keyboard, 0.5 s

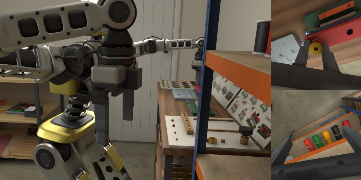R -32 179 432, 0 100 0, 33 0 94, 110. L 352 262 1259, 0 100 0, -63 0 -78, 27. Base. Camera 399, 0 24 97, 100 -2 0

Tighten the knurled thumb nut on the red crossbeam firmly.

L> e63 x27
